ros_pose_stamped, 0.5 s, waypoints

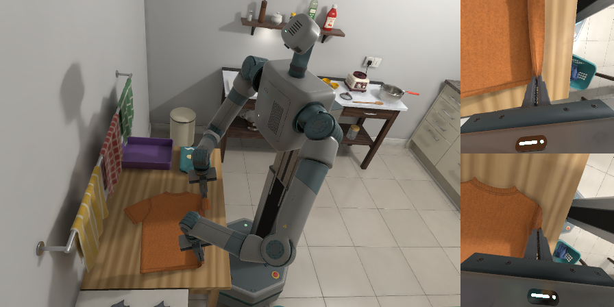R 348 -69 96, -13 3 -99, -95 27 14, 3. L 476 217 49, -21 6 -98, -94 26 21, 3. Base. Camera 811 823 1238, -41 -64 -65, -89 43 13
right_pose: {position: {x: 0.3483, y: -0.0691, z: 0.0955}, orientation: {x: 0.603, y: -0.795, z: -0.054, w: 0.044}}
right_gripper: {position: 0.0034}
left_pose: {position: {x: 0.4764, y: 0.2174, z: 0.0488}, orientation: {x: 0.601, y: -0.792, z: -0.085, w: 0.065}}
left_gripper: {position: 0.0035}
base: {forward: 0.0000, left: 0.0000, turn_left: 0.000}

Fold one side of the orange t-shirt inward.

right_pose: {position: {x: 0.3948, y: -0.0822, z: 0.1095}, orientation: {x: 0.601, y: -0.791, z: -0.087, w: 0.071}}
right_gripper: {position: 0.0000}
left_pose: {position: {x: 0.4889, y: 0.2139, z: 0.0544}, orientation: {x: 0.597, y: -0.786, z: -0.127, w: 0.099}}
left_gripper: {position: 0.0000}
base: {forward: -0.0001, left: 0.0000, turn_left: 0.000}
